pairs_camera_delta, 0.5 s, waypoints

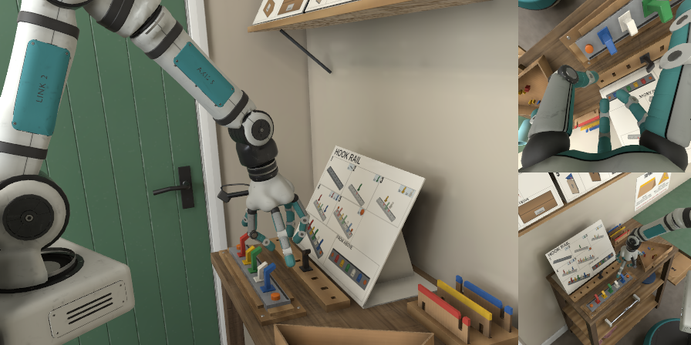R 50 139 1032, 26 90 36, 88 -37 29, 41, tips 0 -28 147, 112 -36 129, 16 23 146, -17 23 146, -112 -36 129. Base. Camera 548, -7 -97 -24

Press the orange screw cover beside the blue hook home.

position x=+2 y=-29 z=-5 rotation rx=+6.0 ry=+1.7 rz=-8.9 grip=+1 thumb thumb_x=+0 thumb_y=-1 thumb_z=+0 index index_x=+0 index_y=+0 index_z=+1 middle middle_x=+0 middle_y=-1 middle_z=+0 ring ring_x=+0 ring_y=-1 ring_z=+0 little little_x=+0 little_y=+0 little_z=+1
